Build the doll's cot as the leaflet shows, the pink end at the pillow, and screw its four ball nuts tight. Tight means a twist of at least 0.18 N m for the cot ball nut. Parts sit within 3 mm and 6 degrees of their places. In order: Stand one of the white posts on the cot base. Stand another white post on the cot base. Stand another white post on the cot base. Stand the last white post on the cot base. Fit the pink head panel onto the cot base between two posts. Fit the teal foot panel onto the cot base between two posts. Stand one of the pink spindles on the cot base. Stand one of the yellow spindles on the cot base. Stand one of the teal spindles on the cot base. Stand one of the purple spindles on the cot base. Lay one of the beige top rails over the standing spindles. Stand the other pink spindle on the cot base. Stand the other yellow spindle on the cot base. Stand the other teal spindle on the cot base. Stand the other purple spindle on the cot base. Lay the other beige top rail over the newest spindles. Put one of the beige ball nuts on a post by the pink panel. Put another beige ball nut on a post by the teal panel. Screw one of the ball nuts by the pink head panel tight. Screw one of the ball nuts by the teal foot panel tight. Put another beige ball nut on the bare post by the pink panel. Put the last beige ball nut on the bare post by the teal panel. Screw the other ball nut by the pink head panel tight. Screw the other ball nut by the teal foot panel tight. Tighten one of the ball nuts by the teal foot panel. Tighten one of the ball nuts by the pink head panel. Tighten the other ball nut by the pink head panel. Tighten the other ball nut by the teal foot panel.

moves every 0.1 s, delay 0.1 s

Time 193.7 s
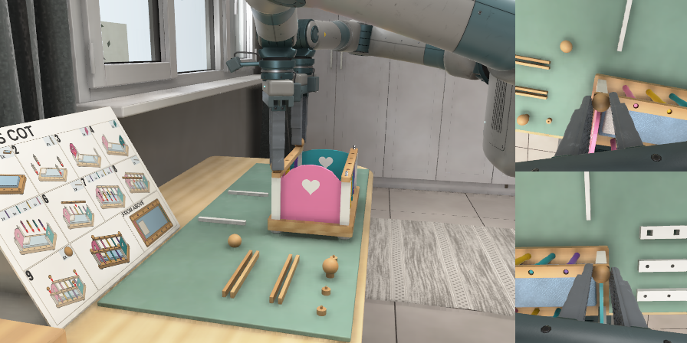C515 R527555547500600499540501592026e580486614 L510555481500600500491500600025e513470398

hold
L501499499500514500500
L501499499500537500500
L501499499500558500500e497511498
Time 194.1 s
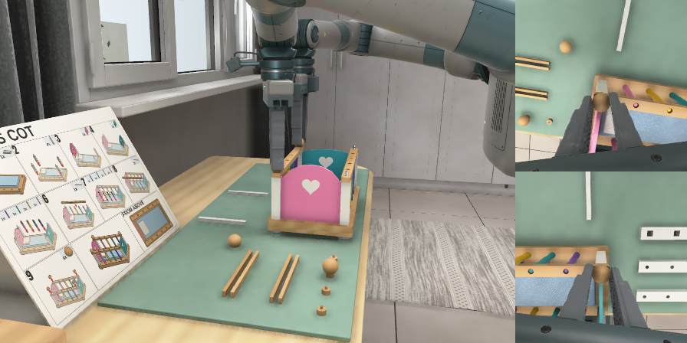C515 R527555547500600499539500592025e580486614 L510555481500600500498500600025e513470398

L500499499500570500500
L500499499500574500500
L501499500500576500500e496515499
L501499500500576501500
